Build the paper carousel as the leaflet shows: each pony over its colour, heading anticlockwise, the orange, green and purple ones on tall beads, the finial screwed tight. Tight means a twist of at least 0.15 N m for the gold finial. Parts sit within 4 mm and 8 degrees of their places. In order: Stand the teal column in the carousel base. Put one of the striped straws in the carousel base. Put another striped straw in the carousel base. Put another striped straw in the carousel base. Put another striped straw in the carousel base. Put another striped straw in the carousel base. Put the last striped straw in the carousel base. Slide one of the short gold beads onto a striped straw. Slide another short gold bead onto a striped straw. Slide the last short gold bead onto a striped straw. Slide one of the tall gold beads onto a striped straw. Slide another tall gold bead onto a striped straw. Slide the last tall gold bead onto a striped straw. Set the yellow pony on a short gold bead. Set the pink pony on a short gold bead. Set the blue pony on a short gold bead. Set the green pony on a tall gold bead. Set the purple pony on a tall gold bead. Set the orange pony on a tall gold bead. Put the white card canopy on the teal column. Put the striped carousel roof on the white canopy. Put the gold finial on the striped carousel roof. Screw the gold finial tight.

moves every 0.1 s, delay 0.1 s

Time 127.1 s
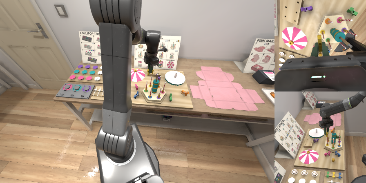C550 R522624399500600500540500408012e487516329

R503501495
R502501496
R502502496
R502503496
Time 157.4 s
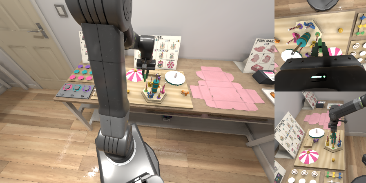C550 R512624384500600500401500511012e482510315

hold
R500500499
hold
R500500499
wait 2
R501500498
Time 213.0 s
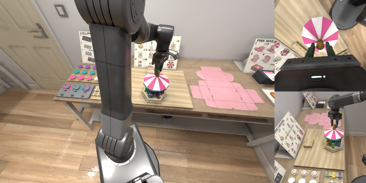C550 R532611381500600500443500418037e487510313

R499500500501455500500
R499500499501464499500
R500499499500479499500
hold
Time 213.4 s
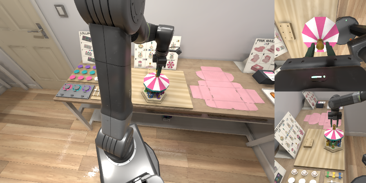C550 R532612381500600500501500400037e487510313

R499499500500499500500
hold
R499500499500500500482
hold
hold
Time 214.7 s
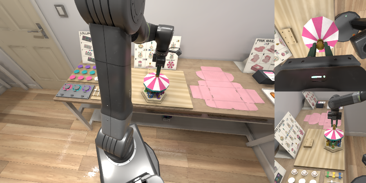C550 R532612381500600500474500403026e487510313

R499499499500553500500
R499499499500554500500
R499499499500553500500
R499499499500553500500
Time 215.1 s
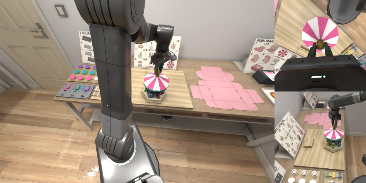C550 R532612381500600500413500450026e487510313

R499499499500554500500
R499499499500554500500
R499499499500553500500
R499499499500553500500
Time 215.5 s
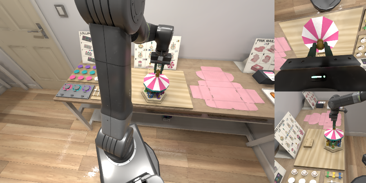C550 R532612381500600500404500527026e487510313

R499499499500553500500
R499499499501554500500
R499499499500554500500
R499499499500553500500
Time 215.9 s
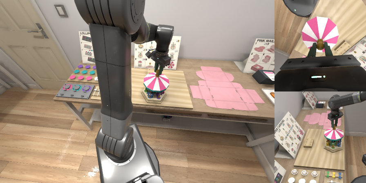C550 R532612381500600500452500588026e487510313

R499499499501553500500
R499499499500554500500
R499499499500554500500
R499499499501553500500
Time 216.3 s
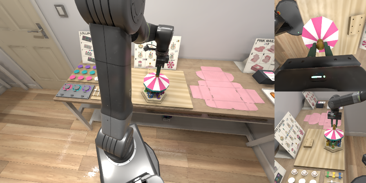C550 R532612381500600500530500595026e487510313

R499499499500553500500
R499499499500554500500
R499499499500554500500
R499499499500552500500
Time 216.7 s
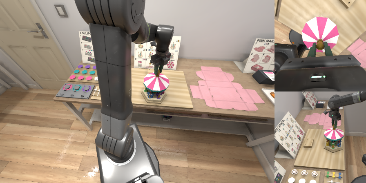C550 R532612381500600500589500545026e487510313

R499499499500545500500
R499499499500536500500
R499499499500521500500
R499499499500508500500
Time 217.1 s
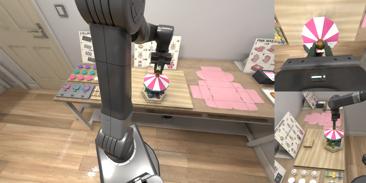C550 R532612381500600500599500486026e487510313

hold
hold
R499499499500500500514
R499499499500500500510
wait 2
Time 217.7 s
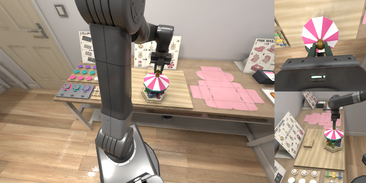C550 R532612381500600500599500483026e487510313

hold
hold
R499499499500497500500
R499499499500485500500
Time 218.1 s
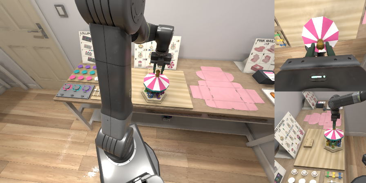C550 R532612381500600500599500483036e487510313

R499500499501471500500
R500500499501459500500
R500499499500451500500
R499499500500447500500
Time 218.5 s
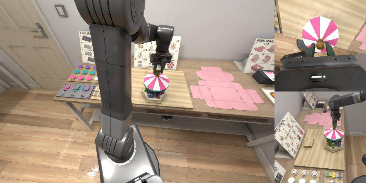C550 R532612381500600500595500531036e487510313

R499500500500446500500
R499500499500447499500
R499499499500447499500
R499499499500447500500
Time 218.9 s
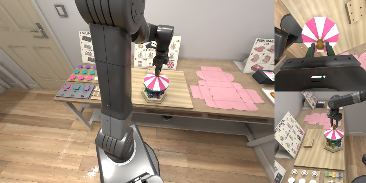C550 R532612381500600500545500590036e487510313

R500499499500446500500
R500499499500446500500
R499499499500447500500
R499500500500447500500
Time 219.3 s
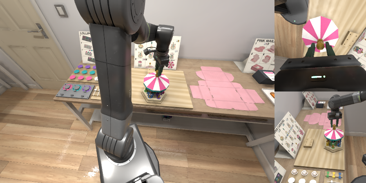C550 R532612381500600500467500594036e487510313

R499500500500446500500
R499499499500446500500
R499499499500447500500
R499499499500447500500
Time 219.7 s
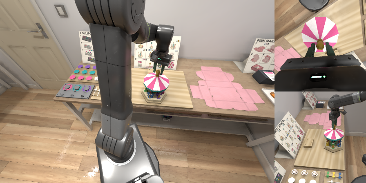C550 R532612381500600500409500542036e487510313

R499500499500447500500
R499500499500446500500
R499499499501446500500
R500499499501447499500
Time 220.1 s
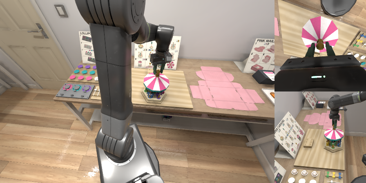C550 R532612381499600500407499464036e487510313

R500499499500447499500
R499500500500446500500
R499500500500448500500
R499499499500455500500
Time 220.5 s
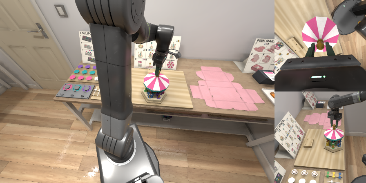C550 R532612381499600500461500408036e487510313

R499499499500464500500
R499499499501479500500
hold
R499499499500499499500
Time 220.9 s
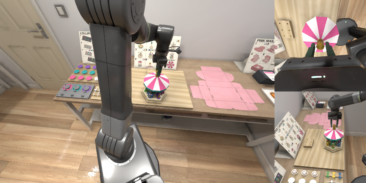C550 R532612381499600500503501400036e487510313

hold
R499500499500500500500
R500500499
hold
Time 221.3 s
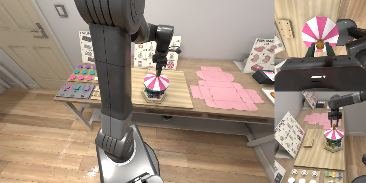C550 R532612381500600500504500400036e487510313

R499499500500500500483
hold
hold
hold
hold
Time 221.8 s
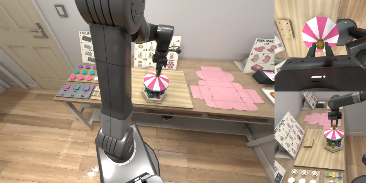C550 R532612381500600500504500400027e487510313

hold
R499499499500503500491
R499499499500515500500
R499500499500528500500
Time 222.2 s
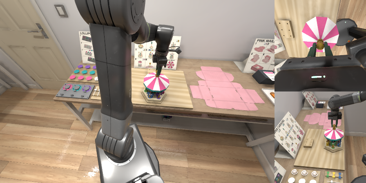C550 R532612381500600500502500400026e487510313

R499500499500541500500
R499499499500549500500
R499500499500553500500
R499500499500554500500
